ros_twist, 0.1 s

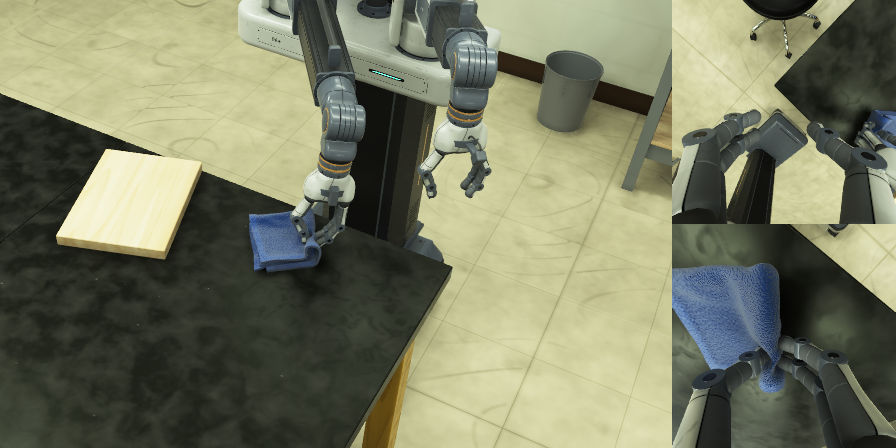R 646 213 34, 17 -5 -98, -58 80 -14, 5, tips 0 -23 145, 12 1 145, -12 -2 145. L 551 419 175, 0 1 -100, 67 -74 0, 50, tips 0 34 145, 12 -33 147, -12 -33 147. Camera 1743 721 1106, -70 -30 -65, -45 89 7

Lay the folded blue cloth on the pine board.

right_twist: {linear: {x: 0.007, y: -0.029, z: 0.232}, angular: {x: 0.00, y: 0.00, z: 0.00}}
right_gripper: {position: 0.000}
right_thumb: {thumb_x: 0.000, thumb_y: -0.013, thumb_z: 0.006}
right_index: {index_x: 0.000, index_y: 0.012, index_z: 0.006}
right_middle: {middle_x: 0.000, middle_y: 0.010, middle_z: 0.003}
left_twist: {linear: {x: 0.000, y: 0.000, z: 0.000}, angular: {x: 0.00, y: 0.00, z: 0.00}}
left_gripper: {position: 0.051}
left_thumb: {thumb_x: 0.000, thumb_y: 0.000, thumb_z: 0.000}
left_index: {index_x: 0.000, index_y: 0.000, index_z: 0.000}
left_middle: {middle_x: 0.000, middle_y: 0.000, middle_z: 0.000}
